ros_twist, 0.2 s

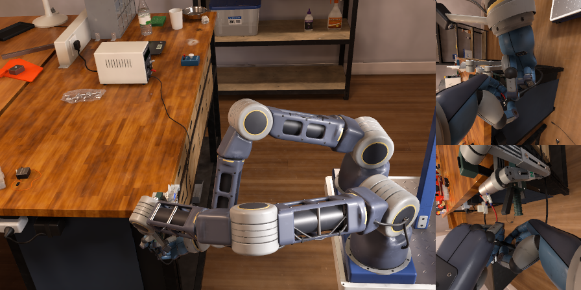R 820 93 984, 92 36 14, 29 -42 -86, 2, tips 14 26 90, 16 44 92, 5 38 52, -8 36 47. L 827 79 988, 48 4 -88, 31 93 21, 0, tips 12 -27 90, 16 -43 92, 5 -38 53, -9 -36 46. Camera 476 1069 2003, 11 -82 -56, -99 -9 -6

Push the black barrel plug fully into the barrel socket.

right_twist: {linear: {x: 0.007, y: -0.006, z: 0.006}, angular: {x: 0.00, y: 0.00, z: 0.00}}
right_gripper: {position: 0.000}
right_thumb: {thumb_x: 0.000, thumb_y: 0.000, thumb_z: 0.000}
right_index: {index_x: 0.000, index_y: 0.000, index_z: 0.000}
right_middle: {middle_x: 0.000, middle_y: 0.000, middle_z: 0.000}
right_ring: {ring_x: 0.000, ring_y: 0.000, ring_z: 0.000}
left_twist: {linear: {x: -0.006, y: 0.004, z: -0.005}, angular: {x: 0.00, y: 0.00, z: 0.00}}
left_gripper: {position: 0.000}
left_thumb: {thumb_x: 0.000, thumb_y: 0.000, thumb_z: 0.000}
left_index: {index_x: 0.000, index_y: 0.000, index_z: 0.000}
left_middle: {middle_x: 0.000, middle_y: 0.000, middle_z: 0.000}
left_ring: {ring_x: 0.000, ring_y: 0.000, ring_z: 0.000}
